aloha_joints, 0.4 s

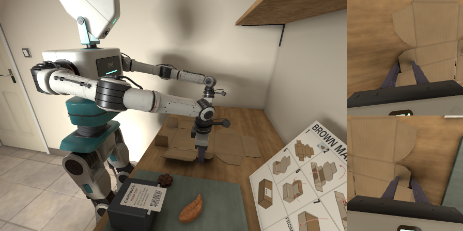R joints 88 22 -109 59 -68 62 34, 593 -122 21, 2 27 -96, -7 -96 -27, 46. L joints 74 23 -77 45 90 -81 -165, 613 188 21, -2 -27 -96, -6 -96 27, 45. Torso joints 393. Base. Camera 581 -743 493, -17 90 -41, 98 18 -1
[1.295, 0.403, -1.336, 0.783, 1.569, -1.405, -2.881, 0.35, 1.535, 0.386, -1.909, 1.026, -1.180, 1.090, 0.599, 0.36, 0.393, 0.000, 0.000, 0.000]

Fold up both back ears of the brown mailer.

[1.285, 0.441, -1.259, 0.802, 1.646, -1.420, -2.919, 0.35, 1.523, 0.444, -1.834, 1.054, -1.111, 1.078, 0.538, 0.36, 0.393, 0.000, 0.000, 0.000]
